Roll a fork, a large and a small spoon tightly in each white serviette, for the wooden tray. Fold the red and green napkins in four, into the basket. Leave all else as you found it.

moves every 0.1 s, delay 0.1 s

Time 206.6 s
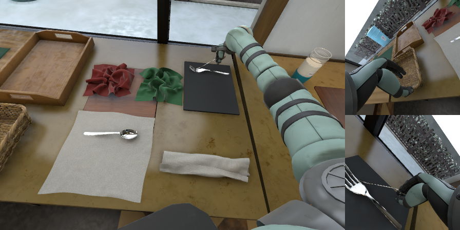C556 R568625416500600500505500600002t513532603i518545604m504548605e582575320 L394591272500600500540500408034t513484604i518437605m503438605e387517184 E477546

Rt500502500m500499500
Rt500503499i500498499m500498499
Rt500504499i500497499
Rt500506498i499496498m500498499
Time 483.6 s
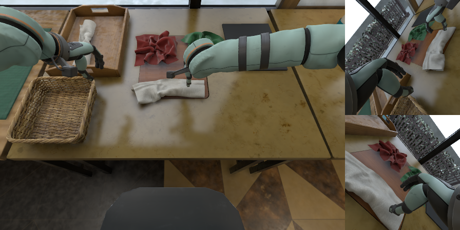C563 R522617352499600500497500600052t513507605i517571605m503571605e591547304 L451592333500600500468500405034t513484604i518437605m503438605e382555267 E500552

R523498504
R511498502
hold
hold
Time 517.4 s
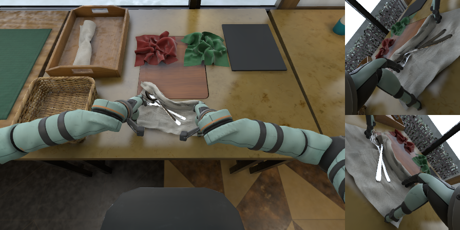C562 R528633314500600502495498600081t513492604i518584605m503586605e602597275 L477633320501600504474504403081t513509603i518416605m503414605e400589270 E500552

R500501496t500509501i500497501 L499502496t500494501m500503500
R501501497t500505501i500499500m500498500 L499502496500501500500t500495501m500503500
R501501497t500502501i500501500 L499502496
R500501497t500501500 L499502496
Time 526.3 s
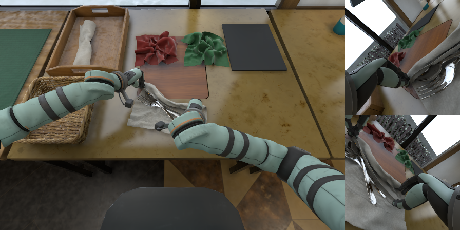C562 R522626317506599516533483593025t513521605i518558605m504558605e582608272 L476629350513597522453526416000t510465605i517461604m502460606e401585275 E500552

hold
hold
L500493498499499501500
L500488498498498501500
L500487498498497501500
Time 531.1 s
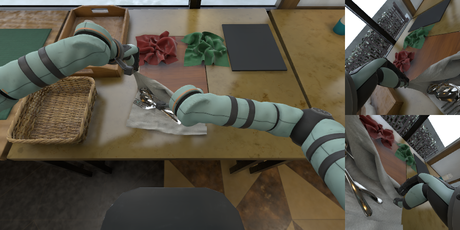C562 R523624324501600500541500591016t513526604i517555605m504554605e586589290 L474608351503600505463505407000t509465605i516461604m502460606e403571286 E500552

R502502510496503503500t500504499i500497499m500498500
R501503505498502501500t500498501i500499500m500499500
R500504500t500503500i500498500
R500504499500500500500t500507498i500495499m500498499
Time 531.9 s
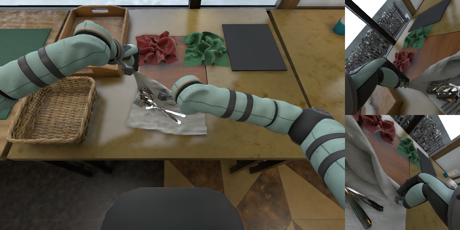C562 R523628328498600495544506590013t513527604i518553605m504553605e586590289 L474608351503600505463505407000t509465605i516461604m502460606e403571286 E500552

R500504499
hold
hold
hold
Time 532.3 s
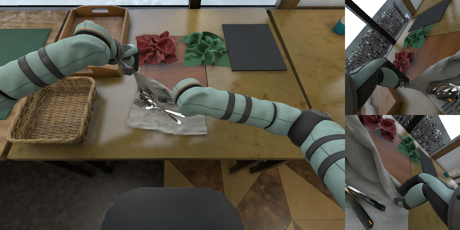C562 R523630328498600495544506590015t513525604i518553606m504553605e586591289 L474608351503600505463505407000t509465605i516461604m502460606e403571286 E500552

hold
hold
R501498498
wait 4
R500500499
R500502498
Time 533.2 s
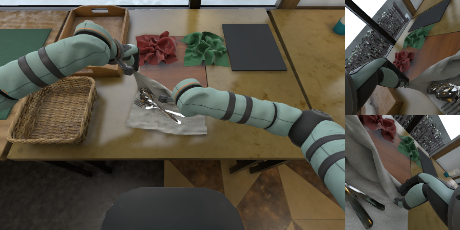C562 R523630327498600495544506590015t513525604i518553606m504553605e586591289 L474608351503600505463505407000t509465605i516461604m502460606e403571286 E500552

R499502497
R499500497501500500500
R499498497
R499498497501500499500
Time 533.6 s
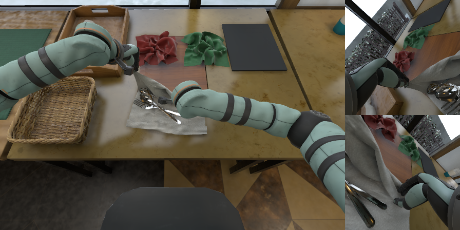C562 R523631327498600496544505590015t513525604i518553606m504553605e586592289 L474608351503600505463505407000t509465605i516461604m502460606e403571286 E500552

hold
hold
Rt500502500i500496500m500498500
Rt500504500i500494500m500496500
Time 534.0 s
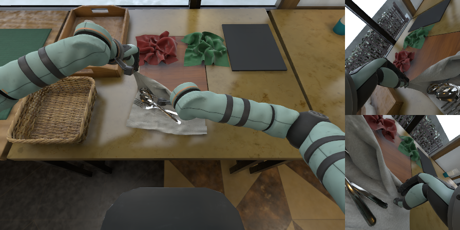C562 R523631326499600496544504590015t513525604i518553606m504553605e585592289 L474608351503600505463505407000t509465605i516461604m502460606e403571286 E500552

Rm500495500
Rt500504500i500494499m500495500
Rt500503500i500494499m500495500
Rt500503500i500495500m500495500
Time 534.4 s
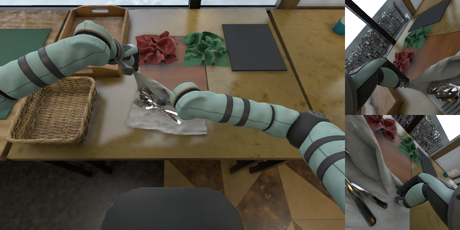C562 R523631326499600496544504590005t513530604i518546605m504548605e585592289 L474608351503600505463505407000t509465605i516461604m502460606e403571286 E500552

Rt500503500i500496500m500495500
Rt500504500i500495499m500495500
Ri500495498m500495500
Rt500504500i500496499m500495500
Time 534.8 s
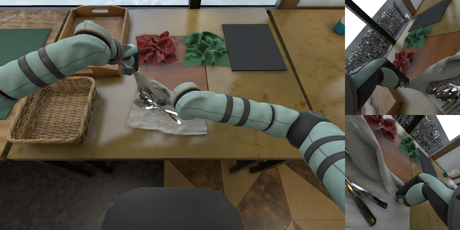C562 R523631326499600496544504590000t513533604i518542605m504542605e585592289 L474608351503600505463505407000t509465605i516461604m502460606e403571286 E500552

Rt500505500
Rt500506500
Rt500507499
Ri499496498m500498499
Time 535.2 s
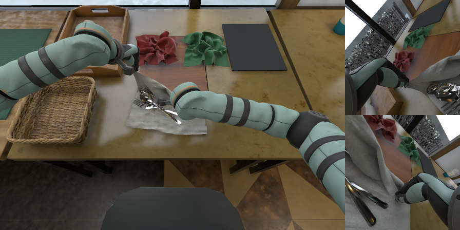C562 R523631326499600496544504590000t513534606i518541605m503539606e585592289 L474608351503600505463505407000t509465605i516461604m502460606e403571286 E500552

Rt501511496i499493497m500496498
R501498499t502516494i498489496m501494497
R502494501501499500500t502517493i498488495
R502491503501498500500t502515494i498488495e504492505
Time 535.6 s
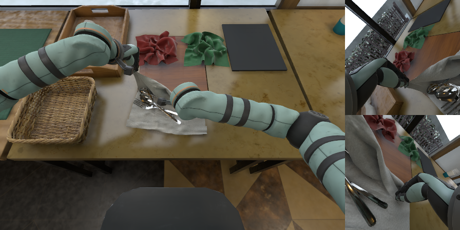C562 R523631327499600496544504590000t512536605i518541605m504538606e586591289 L474608351503600505463505407000t509465605i516461604m502460606e403571286 E500552

R502489504501497500500
R503488505501497500500m499495497
R503489504501497500500t501503499i503501501m499504500
R502489504502497499500
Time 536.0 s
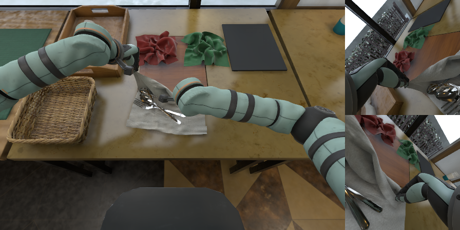C562 R524627329499600498540503592000t511534605i515540605m504537605e588588291 L474608351503600505463505407000t509465605i516461604m502460606e403571286 E500552

R502489505
R503490504501498500500
R502493502
R501496500500499500500
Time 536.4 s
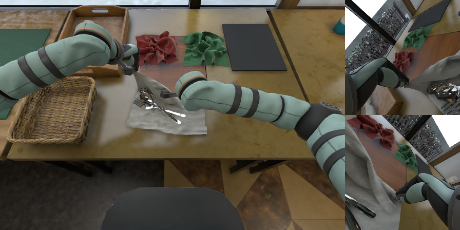C562 R525623331500600500536500593000t512535605i518542605m504542605e589586291 L474608351503600505463505407000t509465605i516461604m502460606e403571286 E500552

R500498499m500499500
hold
hold
hold
Rm500500499
hold
hold
hold
Rt500503499
hold
hold
Rt501504499
hold
hold
hold
Rt500503499
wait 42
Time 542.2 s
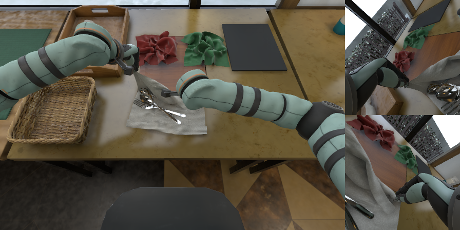C562 R525623331500600499536501593000t512535605i518542605m504541605e589586292 L474608351503600505463505407000t509465605i516461604m502460606e403571286 E500552

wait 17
R501496494500498500500t500502499 L499500494501499500500
R502494490500495500500t500497500i501505501m500504501 L498501488503498499500
R503493489500494500500t500488500i501514502m500509501 L498501486504497499500
R502493488500494500500t500483500i502519501m500520502 L498501486504497499500
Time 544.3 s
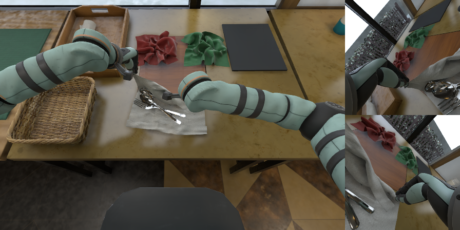C562 R526621328500600499530501595001t512532605i518545606m504545606e591586291 L474608347504600509466509406000t509465605i516461604m502460606e400572283 E500552

R502493488500494500500i500517500m500515500 L497501487503498499500
R502493489500494500500m500510499 L497502487503498499500
R502495489500494500500i499505498 L498504486504497499500
R502497488500494500500t501499499 L497507485505497498500
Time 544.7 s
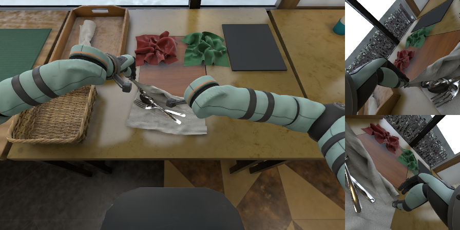C562 R526619324500600500521500598030t512518605i518561606m504560605e595585290 L473610342505599514470515406000t509464605i516462604m502460606e397575278 E500552

R502498488500495500500 L496508485505497498500
R502499488500495500500t501500500i499499500 L496508485505497499500
R502499488500495500500 L497508485505497499500
R502499488500495500500 L497508486505497499500
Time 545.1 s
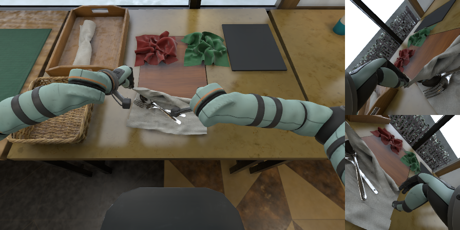C562 R527619319500600500513500599031t513518604i518561605m504561605e598585288 L471614336506597522475523406000t509464605i516462604m502460606e395581272 E500552

R501499490500496500500 L497508488504497499500e496508489
R501499491500497500500 L498508490503498499500
R501500492500498500500 L498508491503498499500
R501500492500498500500 L499507491503498499500
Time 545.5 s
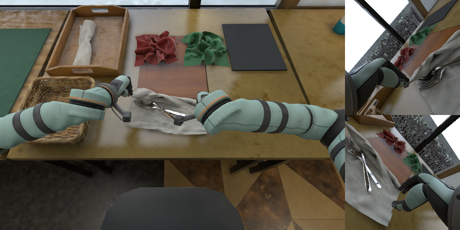C562 R528619315500600500508500600030t513518605i517560605m504561605e600586286 L470618331507596528479529407000t509464605i516462604m502460606e393585266 E500552

R501500492500498500500 L499507491503498500500
R501500492500498500500 L498507491503498500500
R501499492500498500500 L498508491503497499500
R501499492500498500500 L499507492
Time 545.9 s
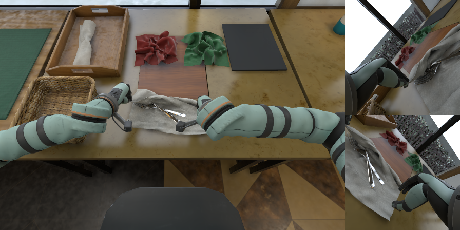C562 R528620312500600500505500600030t513518605i517560605m504561605e601586285 L469622328507594532482533407000t509464605i516462604m502460606e393589261 E500552

L500503495501499500500
L500500497
L500499499
hold
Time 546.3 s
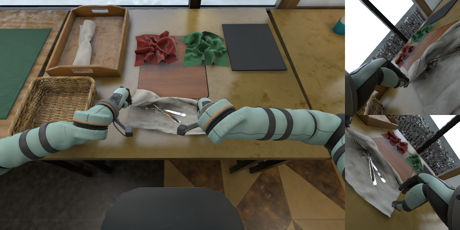C562 R528620311500600500504500600030t513518605i517560605m504561605e601587285 L469623327506594533483534407000t509464605i516462604m502460606e393590260 E500552

hold
hold
hold
hold
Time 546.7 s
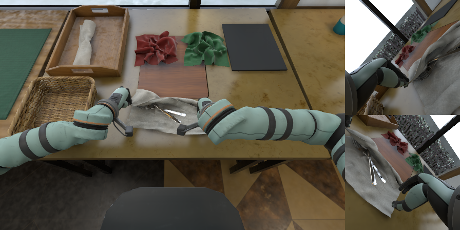C562 R528620311500600500504500600030t513518605i517560605m504561605e601587285 L469623327507594533483534407000t509464605i516462604m502459606e393590260 E500552

hold
hold
hold
hold
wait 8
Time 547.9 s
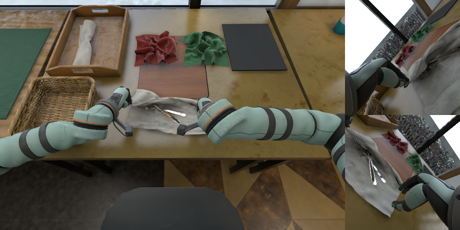C562 R528620311500600500504500600030t513518605i517560605m504561605e601587285 L469623327506594533483534407000t508464605i516462604m502459606e393590260 E500552

hold
hold
hold
hold
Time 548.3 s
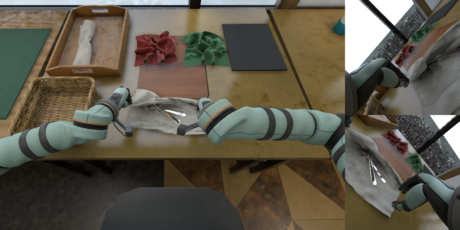C562 R528620311500600500504500600030t513518605i517560605m504561605e601587285 L469623327506594533483534407000t508464605i516462604m502459606e393590260 E500552

hold
hold
hold
hold
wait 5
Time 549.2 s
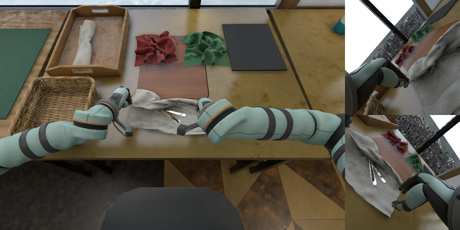C562 R528620311500600500504500600030t513518605i517560605m504561605e601587285 L469623327506594533483534407000t508464605i516462604m502459607e393590260 E500552

hold
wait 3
L500499498
L499501497501499500500
L498503495502499500500
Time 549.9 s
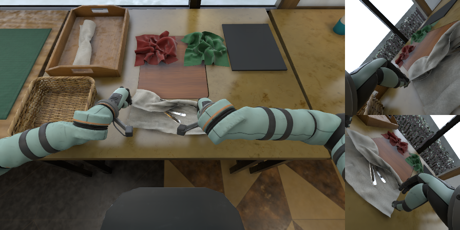C562 R528620311500600500504500600030t513518605i517560605m504561605e601587285 L468624327506594534484534407000t508464605i516462604m502459607e393590259 E500552

L498504493503499500500
L498504493503499499500
hold
hold
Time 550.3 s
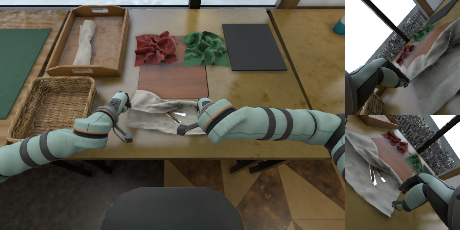C562 R528620311500600500504500600030t513518605i517560605m504561605e601587285 L468626325507593537485537408000t508464605i516462604m502459607e393592256 E500552

hold
L500499499
Lt505485495i500508497m502506497
Lt505494498i501501499m502500498
Lt504505499i501490501m501491499
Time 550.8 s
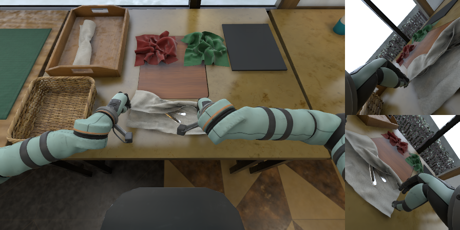C562 R528620311500600500504500600030t513518605i517560605m504561605e601587285 L467626325507593537485537408000t508464605i516462604m502459607e393592256 E500552

Lt504510500i501486502m501489499
Lt504511500i501483502m500490499
Lt503509500i501488500m500494500
Lt501503500i501496500m500498500
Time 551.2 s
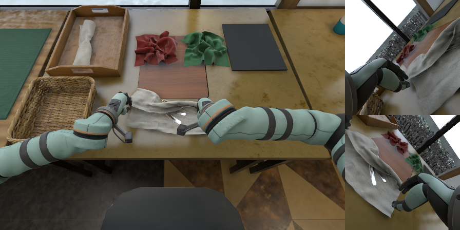C562 R528620311500600500504500600030t513518605i517560605m504561605e601587285 L467626325507593537485537408013t512473604i517448606m503448605e393592256 E500552

Li500501500
Li500502500m500501500
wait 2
R500499497500499500500t500505500i500495500m500495500 L498495496498500501500t500502500i500498500m500498500
R500500496 L495492493496500501500
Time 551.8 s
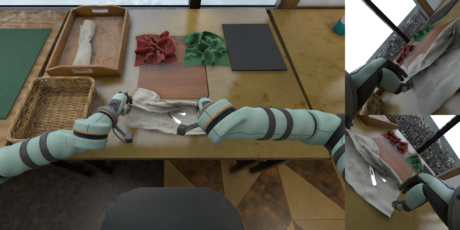C562 R528620311500600500504500600030t513518605i517560605m504560605e601587285 L467626324507593536485537408015t513475604i518447605m503447605e392591256 E500552

R501500496500499500500t500503500i500498500m500498500 L495491492496500501500i500498500
R501500495500499500500t500505499i500497499m500499499 L496491491495500501500m500499500
R500501494500499500500t500502500i500499500m500499500 L499493488493500501500
R500502493501498500500t500504499i500497499 L503496486490500502500e502495509
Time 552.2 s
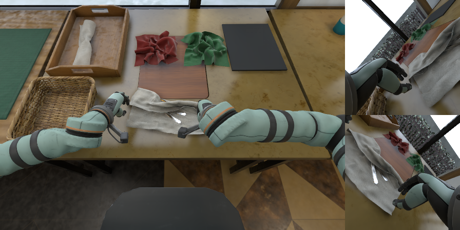C562 R528621309500600500502500600020t513523604i517555605m504557605e602587284 L465622321505595529485530406019t513476604i518445605m503445605e390589256 E500552

R500502492t501507498i500494499m500497500 L505497486489500502500
R500503492501499500500t500499500i501500500m500499500 L506497486489500502500
R499503493502499500500i500502501 L506499488492500502500
R499502495 L506501492495500501500
